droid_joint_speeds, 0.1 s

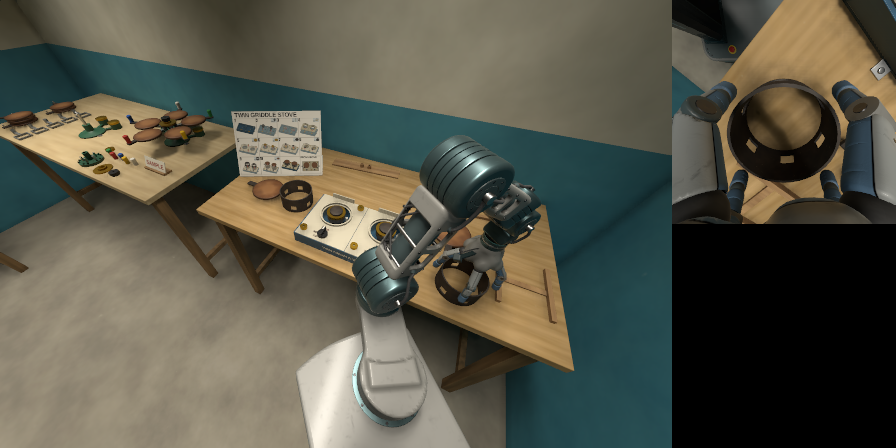R joints 15 72 13 121 0 47 -42, 232 -366 76, 0 1 -100, 70 -71 -1, 156, tips 0 -87 158, 88 0 158, 0 88 158, -87 0 158. Torso joints 597. Base. Head -19 48. Camera 15 138 718, 63 -22 -74, -32 -95 0

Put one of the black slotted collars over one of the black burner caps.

[0.01, -0.01, 0.10, 0.03, 0.00, -0.12, 0.00, 0.13, 0.000, 0.038, -0.002, -0.040, 0.000, 0.000, 0.000, -0.041, 0.001, 0.040, 0.000, 0.000, 0.000, 0.000, 0.000, 0.00, 0.00, 0.00]
